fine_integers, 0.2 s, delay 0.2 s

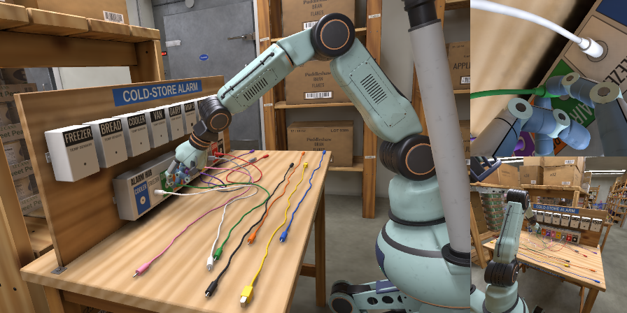R 605 170 71, 59 2 -80, 80 4 59, 17, tips 0 28 102, 11 0 142, -11 -1 142. Base. Camera 103 909 371, 37 -89 -26, -93 -36 -8
60469,16950,7054,18201,18989,6203,1736,0,2826,10244,1072,-27,14188,-1097,-137,14163,0,0,0

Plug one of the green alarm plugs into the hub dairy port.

60831,16925,7079,18200,18978,6213,2136,0,2817,10191,-1304,-362,12640,1276,-585,12594,19,4,-2
